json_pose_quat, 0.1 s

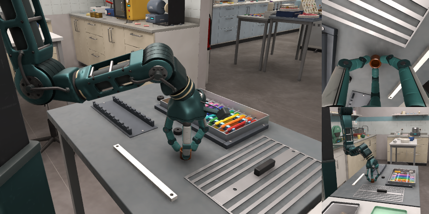R 151 -351 26, 0 -1 -100, -63 77 -1, 28, tips 0 -23 153, 19 11 153, -19 11 153. Base. Camera -418 -412 402, 89 19 -42, 20 -98 -2
{"arm": {"position": [0.151, -0.351, 0.026], "rotation": [0.001, -0.336, 0.942, -0.003], "gripper": 0.028, "thumb": [0.000, -0.023, 0.153], "index": [0.019, 0.011, 0.153], "middle": [-0.019, 0.011, 0.153]}, "base": [0.000, 0.000, 0.000]}

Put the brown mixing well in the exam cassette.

{"arm": {"gripper": 0.011, "thumb": [0.000, -0.019, 0.151], "index": [0.015, 0.009, 0.151], "middle": [-0.015, 0.009, 0.151]}}
